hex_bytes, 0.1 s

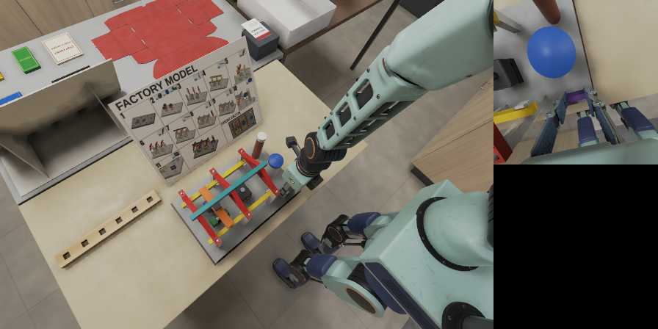R 207 695 221, 0 100 -1, 77 1 64, 38. Base. Camera 741, 10 92 39, 99 -10 0

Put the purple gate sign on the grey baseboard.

8018008078008008009C5800800800
